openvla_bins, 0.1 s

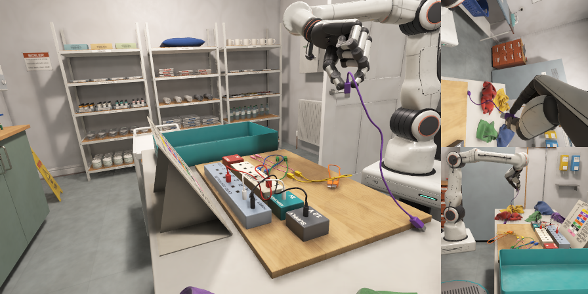R 325 -167 609, -18 91 -37, 85 -4 -52, 0, tips 23 52 176, 23 82 178, 9 64 89, -14 61 80, -31 59 72. Base. Camera 388, -6 -96 -29

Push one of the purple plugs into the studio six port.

112 140 134 124 136 134 0 128 128 128 128 128 128 128 128 128 128 128 128 128 128 128 128 128 128
